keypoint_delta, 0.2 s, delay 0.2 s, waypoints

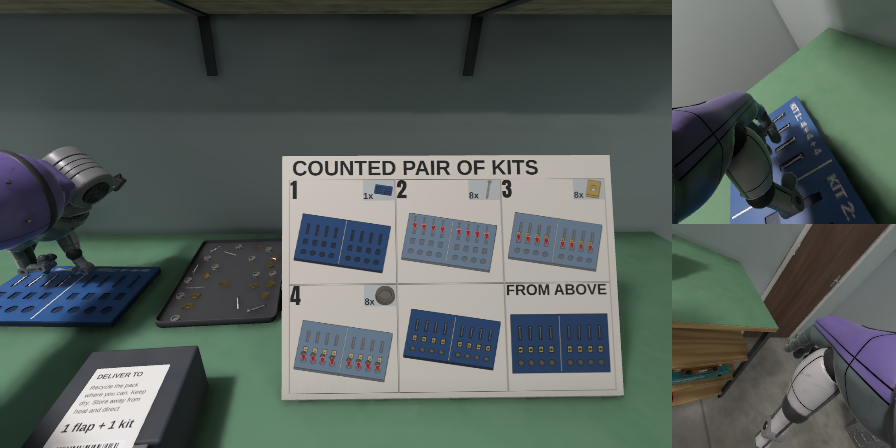R 424 129 -231, 12 98 12, 69 -17 70, 96, tips 15 -12 123, 21 106 124, 4 106 125, -13 107 122. L -498 341 473, -4 100 0, 100 4 -2, 26, tips 17 -17 107, 16 -73 108, 6 -43 74, -10 -40 66. Base. Head 45 27. Camera 368, 0 45 89, 100 0 0

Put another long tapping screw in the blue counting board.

R500500499t500500500i500500500m500500500r500500500 L549449447497500500506501500t500496500i500500500m500500500r500501500 B499500500 E499500
